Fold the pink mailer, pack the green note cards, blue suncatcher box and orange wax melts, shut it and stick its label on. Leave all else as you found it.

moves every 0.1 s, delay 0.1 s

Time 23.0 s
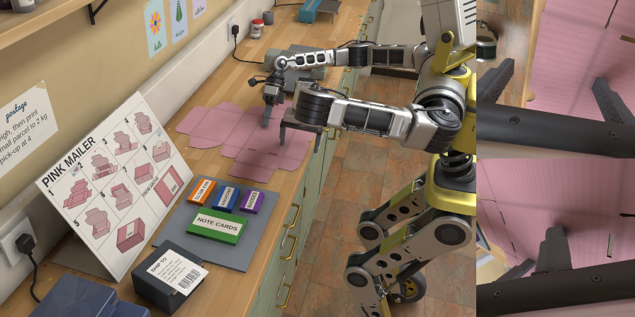C537 R524714579477578442518562577000e608669627 L551716549498600501406498534101e544637481

R522508492 L518502493
R516507494 L513503495499500498500
R510507496 L506503498
hold
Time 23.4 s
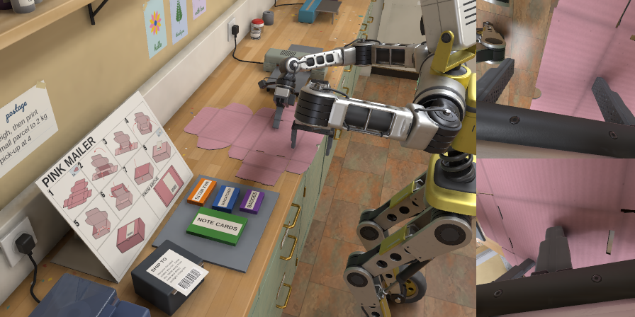C537 R532714577477578442518562577000e613670632 L559716546498600501406498534101e545636479

hold
R504507498
R503505498 L500502499500501499500
R501497499500500498500 L497497497502503506500
R498490499500501498500 L492492495505504513500
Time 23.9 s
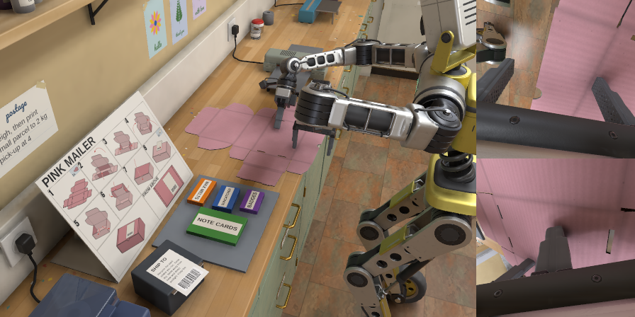C537 R533714576478578442518562577000e613670632 L559716546498600501406498534101e545636479

R492494501500503499500 L491491498507503517500
R488505502500504500500 L493495500507501518500
R491513502 L494499502507500518500
R497512501e499501498 L494500502507500518500
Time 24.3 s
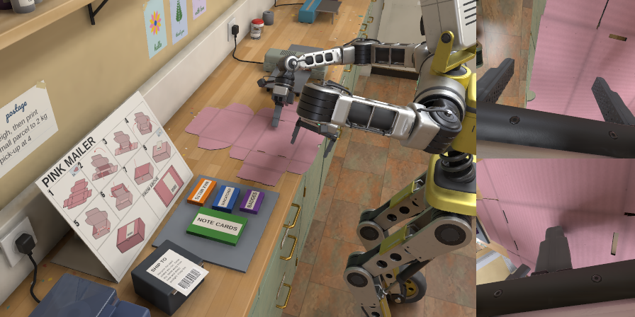C537 R530713577477579443522561576000e611669631 L556713545476597510411474537101e546632477

R500509501 L494499503507500518500
R500509501 L493499503506500516500
L492498504504500510500e501498508
L492497504
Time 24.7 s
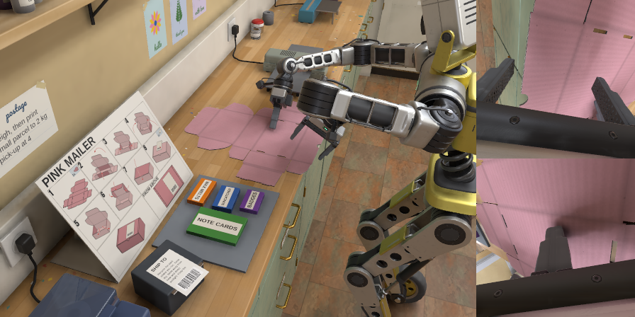C537 R529714577476578442521562575000e611669630 L554713546452586519421448533101e546632481

L494492502
L498487500500500499491
L499483500
L495480502500500500491
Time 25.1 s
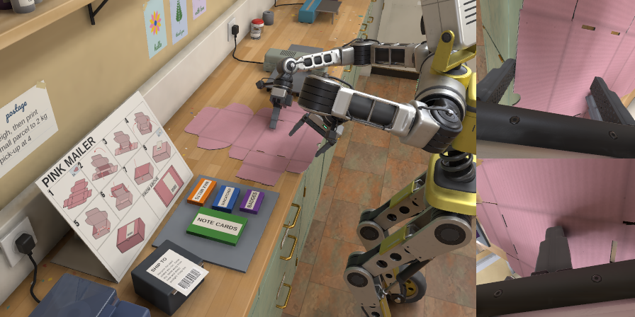C537 R529714577476578442521562575000e611669630 L552709546450584521422446532092e546629481

L492480504
L487481506501500500490
L483485508500500498500
L480490510499499496490
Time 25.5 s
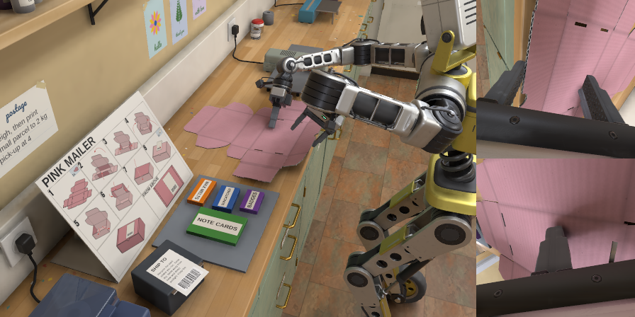C537 R528714577475578443521562575000e611669630 L550701547451585520422447533075e548624476

L479496510498499494500
L479501510497500492492e499502500
L476506510497500492500e498505503
L475510510498500492492e497509506
